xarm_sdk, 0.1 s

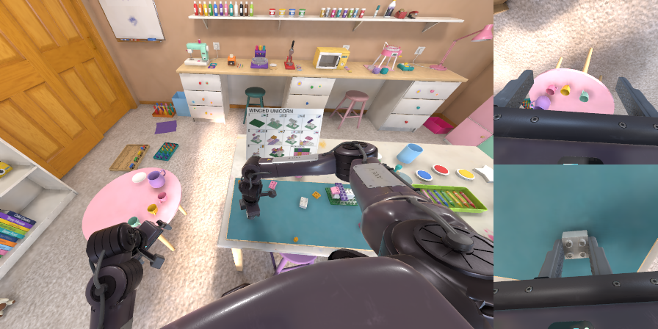R 428 -171 32, 0 0 -100, -99 15 0, 30. L 395 186 157, 27 -3 -96, -56 81 -18, 110. Base. Head -22 48. Camera 128 -30 731, 62 -25 -75, -38 -93 0
right.set_servo_cartesian([428.2, -170.8, 31.7, 179.9, 0.1, -98.4])
right.set_gripper_position(236)
left.set_servo_cartesian([394.9, 186.2, 157.2, -169.2, 11.8, -143.4])
left.set_gripper_position(850)
base.move(0.0, 0.0, 0.0)
head.move(-22.1, 48.0)

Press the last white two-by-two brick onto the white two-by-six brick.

right.set_servo_cartesian([427.3, -174.5, 48.5, 180.0, 0.1, -98.5])
right.set_gripper_position(7)
left.set_servo_cartesian([395.0, 186.1, 157.2, -169.2, 11.8, -143.4])
head.move(-22.2, 48.1)
